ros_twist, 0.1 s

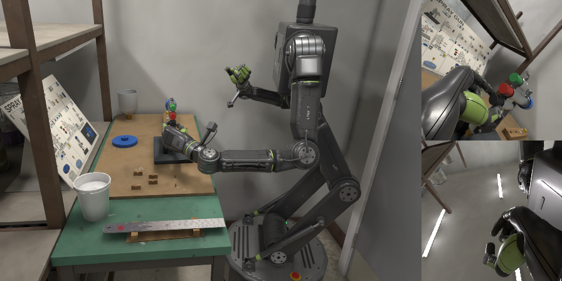R 289 -52 306, 64 30 70, -51 85 10, 5, tips 18 33 106, 18 62 108, 7 44 74, -10 40 66, -21 39 59. L 457 245 145, 26 -97 0, -92 -25 -29, 11, tips 17 -29 124, 15 -66 125, 6 -45 63, -10 -42 56, -22 -42 51. Base. Camera 242 1243 534, 7 -91 -40, -99 -10 4

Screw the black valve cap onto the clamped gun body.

right_twist: {linear: {x: 0.000, y: 0.000, z: 0.000}, angular: {x: 0.00, y: 0.00, z: 0.00}}
right_gripper: {position: 0.005}
right_thumb: {thumb_x: 0.000, thumb_y: 0.000, thumb_z: 0.000}
right_index: {index_x: 0.000, index_y: 0.000, index_z: 0.000}
right_middle: {middle_x: 0.000, middle_y: 0.000, middle_z: 0.000}
right_ring: {ring_x: 0.000, ring_y: 0.000, ring_z: 0.000}
right_little: {little_x: 0.000, little_y: 0.000, little_z: 0.000}
left_twist: {linear: {x: 0.000, y: 0.000, z: 0.000}, angular: {x: 0.00, y: 0.00, z: 0.00}}
left_gripper: {position: 0.016}
left_thumb: {thumb_x: -0.001, thumb_y: -0.013, thumb_z: 0.000}
left_index: {index_x: 0.000, index_y: 0.010, index_z: 0.000}
left_middle: {middle_x: 0.000, middle_y: 0.010, middle_z: 0.054}
left_ring: {ring_x: 0.000, ring_y: -0.007, ring_z: 0.032}
left_little: {little_x: -0.011, little_y: -0.018, little_z: 0.012}
cmd_vel: {linear: {x: 0.000, y: 0.000}, angular: {z: 0.00}}
